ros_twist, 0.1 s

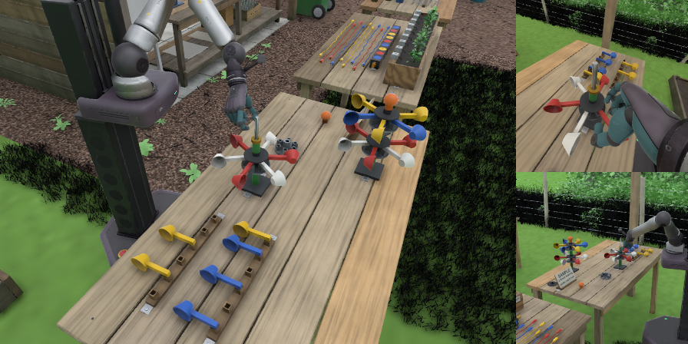R 480 -49 196, 47 -8 -88, -15 -99 1, 28, tips 16 17 107, 16 77 108, 6 44 74, -10 40 66, -22 39 59. Base. Camera 695 -961 827, -15 73 -66, 97 22 2

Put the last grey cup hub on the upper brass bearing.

twist: {linear: {x: 0.062, y: 0.203, z: -0.101}, angular: {x: 0.00, y: 0.00, z: 0.00}}
gripper: {position: 0.025}
thumb: {thumb_x: 0.000, thumb_y: 0.000, thumb_z: 0.000}
index: {index_x: 0.000, index_y: 0.000, index_z: 0.000}
middle: {middle_x: 0.000, middle_y: 0.000, middle_z: 0.000}
ring: {ring_x: 0.000, ring_y: 0.000, ring_z: 0.000}
little: {little_x: 0.000, little_y: 0.000, little_z: 0.000}
cmd_vel: {linear: {x: 0.000, y: 0.000}, angular: {z: 0.00}}
